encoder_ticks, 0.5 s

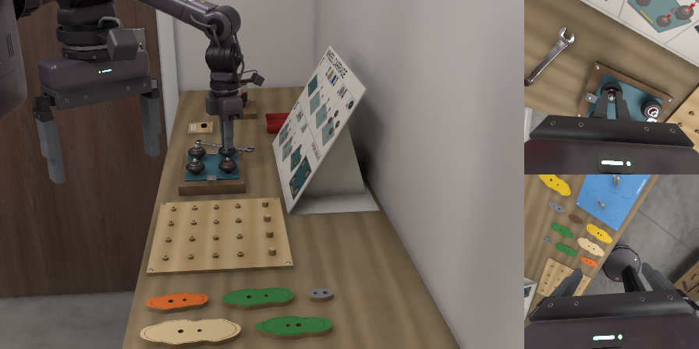R joints 158 54 -140 128 -77 33 -161, 373 -260 313, 0 0 -100, -74 -68 0, 110. L joints 94 74 -116 88 -67 2 -50, 433 470 62, 0 0 -100, 43 -90 0, 12. Torso joints 826. Base. Camera 589 -913 571, -5 92 -39, 100 4 -2
3845,2660,455,3505,1168,2425,212,110,3117,2894,723,3054,1282,2068,1478,12,826,0,0,2048

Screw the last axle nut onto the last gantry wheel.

3843,2661,454,3507,1170,2423,213,110,3152,2889,673,3059,1299,2075,787,9,828,0,0,2048
